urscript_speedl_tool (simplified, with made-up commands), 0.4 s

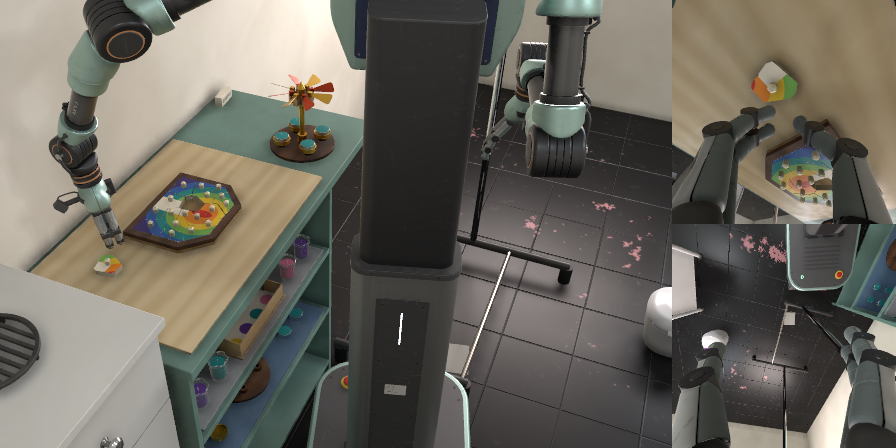R 423 986 1473, 0 100 0, -100 0 10, 126, tips 0 -75 146, 12 74 147, -12 74 147. L -472 1079 1280, 16 99 -2, -42 8 90, 19, tips 0 19 146, 12 -17 147, -12 -17 147. Base. Camera 1955, 1 63 78, 100 -1 0

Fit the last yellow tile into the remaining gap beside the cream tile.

right: speedl(in_tool([0.001, 0.000, 0.000, 0.00, 0.00, 0.00]), a=5)
right: rq_move(0)
right: set_thumb([0.000, 0.000, 0.000])
right: set_index([0.000, 0.000, 0.000])
right: set_middle([0.000, 0.000, 0.000])
left: speedl(in_tool([0.043, -0.032, 0.029, -0.04, -0.03, -0.29]), a=5)
left: rq_move(216)
left: set_thumb([0.000, 0.000, 0.000])
left: set_index([0.000, 0.000, 0.000])
left: set_middle([0.000, 0.000, 0.000])
set_base([0.000, 0.000, 0.000])
